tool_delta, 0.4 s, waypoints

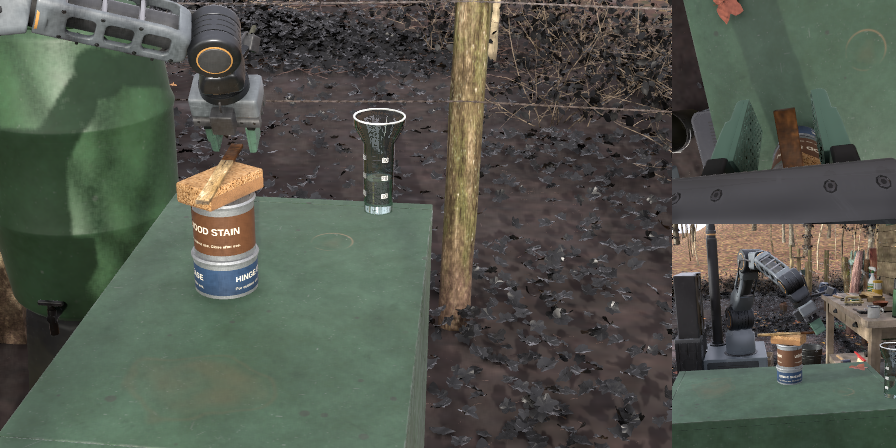R -148 473 1397, 6 87 50, 99 0 -12, 44. Camera 1561, 0 40 92, 100 0 0

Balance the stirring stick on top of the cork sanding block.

R506500457500500500504
